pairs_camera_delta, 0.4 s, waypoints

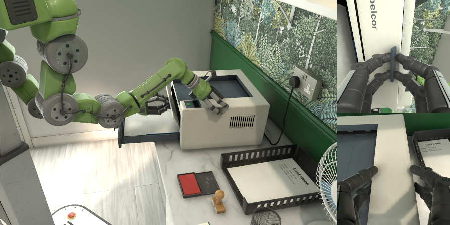R 216 -36 1150, 74 52 42, 10 53 -84, 54, tips 19 -35 146, 18 36 147, -18 41 147, -18 -43 146. L -12 -47 1296, 99 -13 4, -9 -84 -54, 4, tips 18 10 146, 18 -10 148, -18 -9 148, -18 6 146. Camera 791, 0 -85 -53

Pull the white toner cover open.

R: position x=+0 y=+4 z=+4 rotation rx=-0.2 ry=-0.4 rz=+0.4 grip=-15 thumb thumb_x=+0 thumb_y=+10 thumb_z=-2 index index_x=+0 index_y=-25 index_z=-6 middle middle_x=+0 middle_y=-25 middle_z=-4 ring ring_x=+0 ring_y=+27 ring_z=-4 | L: position x=+0 y=+4 z=+3 rotation rx=-0.5 ry=-0.7 rz=+2.0 grip=-4 thumb thumb_x=+0 thumb_y=-23 thumb_z=-13 index index_x=+0 index_y=+35 index_z=-23 middle middle_x=+0 middle_y=+36 middle_z=-23 ring ring_x=+0 ring_y=-28 ring_z=-17
